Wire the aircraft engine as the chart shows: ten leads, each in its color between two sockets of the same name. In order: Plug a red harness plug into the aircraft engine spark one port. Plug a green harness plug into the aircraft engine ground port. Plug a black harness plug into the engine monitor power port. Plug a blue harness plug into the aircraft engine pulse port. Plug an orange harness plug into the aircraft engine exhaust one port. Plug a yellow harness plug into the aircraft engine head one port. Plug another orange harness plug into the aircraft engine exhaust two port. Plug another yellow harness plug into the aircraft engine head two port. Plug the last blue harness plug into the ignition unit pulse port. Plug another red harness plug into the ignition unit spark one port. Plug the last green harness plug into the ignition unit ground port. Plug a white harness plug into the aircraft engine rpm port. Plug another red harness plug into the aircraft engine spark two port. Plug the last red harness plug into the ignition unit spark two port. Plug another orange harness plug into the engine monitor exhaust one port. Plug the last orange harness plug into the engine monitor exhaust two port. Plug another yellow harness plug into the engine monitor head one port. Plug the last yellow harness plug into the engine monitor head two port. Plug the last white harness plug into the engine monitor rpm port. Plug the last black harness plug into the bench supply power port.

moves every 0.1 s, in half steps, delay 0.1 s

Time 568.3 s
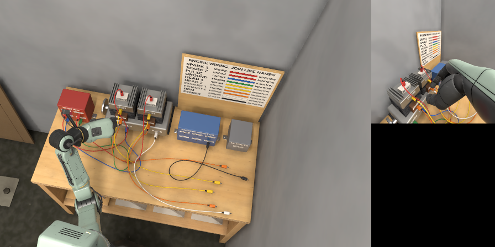C563 R444847427505580560598485511009t519537648i521576650m508553589r487549579e427882345

R614470473485480474500
R617480477483482473500
R619488477481482472500
R618496479480482472500
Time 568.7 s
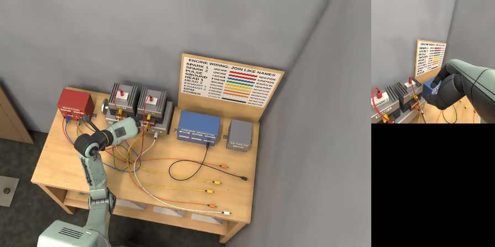C563 R471841421513585551591469529009t519537648i521576650m508553589r487549579e443883347

R617504481479482473500
R617512481477482473500
R615520482477482473500
R614528484476482474500
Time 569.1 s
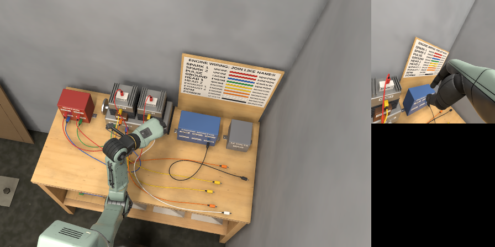C563 R498843417525589538577458548009t519537648i521576650m508553589r487549579e459885344

R613536486475482476500
R609546486475480478500
R606554487475480478500
R601562489476482479500
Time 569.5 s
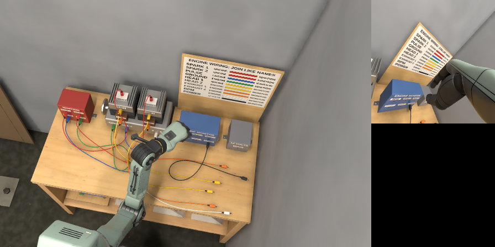C563 R523852413536590524560458568009t519537648i521576650m508553589r487549579e471888336

R595572491476484481500
R590580493475484483500
R585586495474484484500
R580592497474484484500
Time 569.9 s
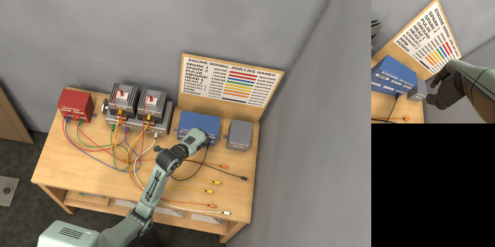C563 R545868410546588511545466583009t519537648i521576650m508553589r487549579e477890328

R575598498473484486500
R568604499474486489500
R561606500476488490500
R558608501476488490500
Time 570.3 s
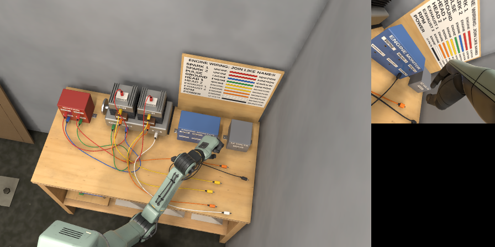C563 R562889409554584499532480593009t519537648i521576650m508553589r487549579e479891324

R554612502476488490500
R542606503480490491500
R532594503485492494500
R516572503493496497500
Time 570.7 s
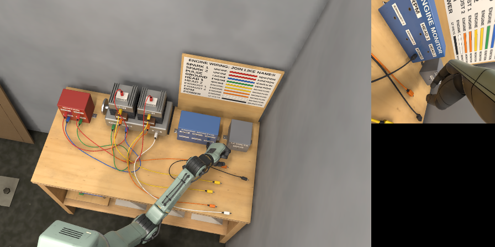C563 R574912409560580490524495597009t519537648i521576650m508553589r487549579e481890323

R504552502498498499500
R497528501
R497510501
hold
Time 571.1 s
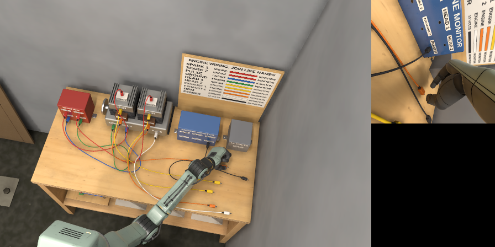C563 R576922409560579489522497597009t519537648i521576650m508553589r487549579e481891322

hold
R498512499498494499500
R499522497498490499500
R500526496500492500500
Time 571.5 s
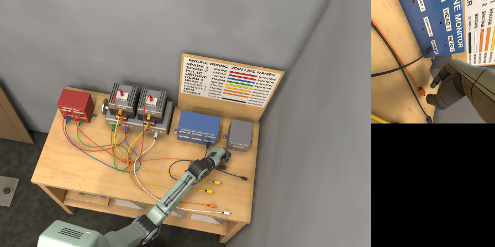C563 R575924409561579490520498598009t519537648i521576650m508553589r487549579e481891322

R499524497500494500500
R498522499
R500516500
R500510500
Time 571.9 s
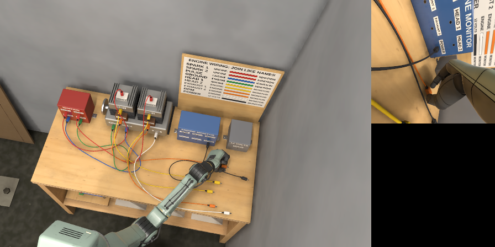C563 R575929408561579492516498599009t519537648i521576650m508553589r487549579e480892321

hold
Rt501502500i500497500
Rt501506499i501493498m500500498r500500498
Rt502512497i502487496m500500496r500500496
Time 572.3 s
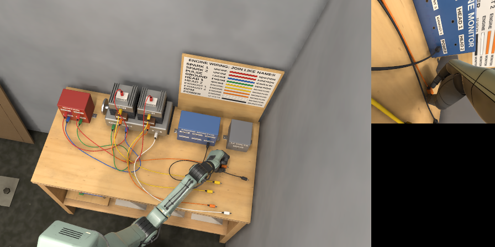C563 R575929408561579492516497599008t519537648i521575650m508553589r487549579e480892320

Rt503522493i504478492
R500504500t504531487i505471487m500500496r500500497
Rm500500496r500500497
Rt504530487i505471486m500500496r500500497
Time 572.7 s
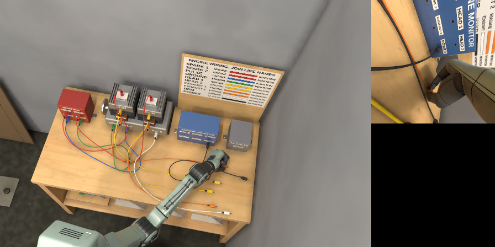C563 R575929408562578492516497599000t519543647i523569648m508553584r487549575e480892320

Rm500500496r500501497
R500504500m500500496r500501497
Rt507530487m500500497r500501497
R501498498m500501497r500501497
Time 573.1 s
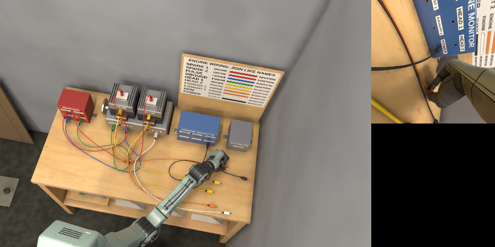C563 R575929409561579492516497599000t518543647i522569648m508553579r487550570e480892320

R501480498500496500500
R500454500500490500500t506527488i505473488m500501498r500501498
R494428499501474503500t505520492i504480492m500501498r500501498
R486414498501456503500t504513496i502487496r500501498
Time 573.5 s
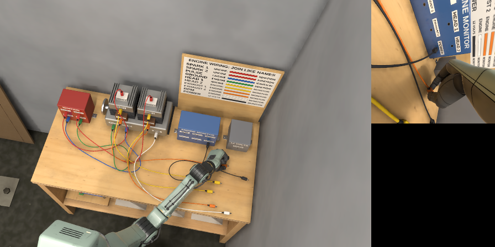C563 R575923408562579496510498600000t518544647i522570649m508554576r486551567e482892320

R471414501502444501500t504516495i502483494r500501499
R456424505503440503500t504520493i502479492
R447436507503438503500t505524491i504476490m500499501r500500501
R440448509501438503500t505527489i505473488
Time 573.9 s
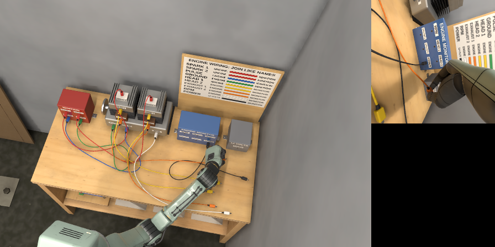C563 R567905410557579523468496595000t519543647i522570649m508555575r486552566e487890318

R434462511501438503500t506530486i504470485
R430476511502438505500t506530487
R423496512500438504500i505471486
R417514514501436503500t508530487
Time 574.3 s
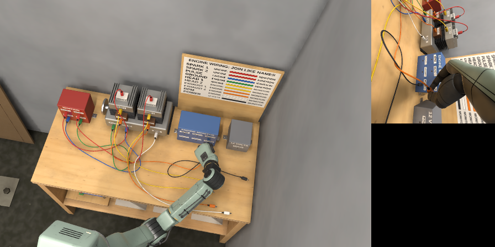C563 R551898413539579547428494569000t518543647i522569649m508554576r486552567e492887320

R412538516502438505500
R409560519500442504500
R416576523501450503500
R430580531501460503500
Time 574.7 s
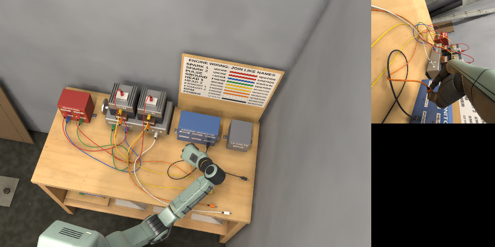C563 R530908417514579560405493531000t518543647i523569649m508554576r486552567e490886324

R460564542499476502500
R487542551499488502500
R501520544
R504504530
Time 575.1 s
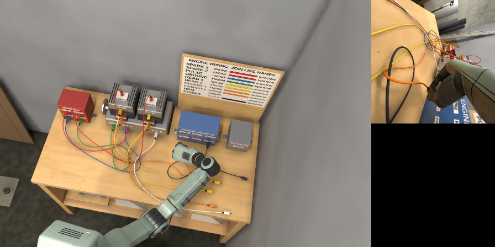C563 R523921427502579562401491515000t518543647i523569649m508554576r486552567e492881331

R504498521
R503498519t507528488i504474487
R503500512t507521492i503480491m500501499r500500499
Rt506513496i501487495m500501498r500501499
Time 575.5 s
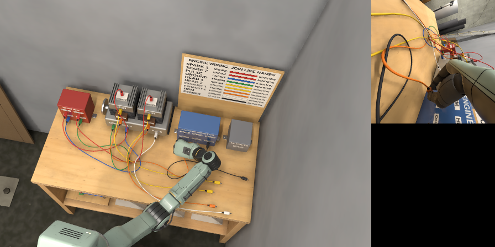C563 R523921432502579562402491515000t518543647i524569649m508554576r486552567e494878334

Rt505511496i500489496m500500499
hold
Rm500500501r500499501
hold
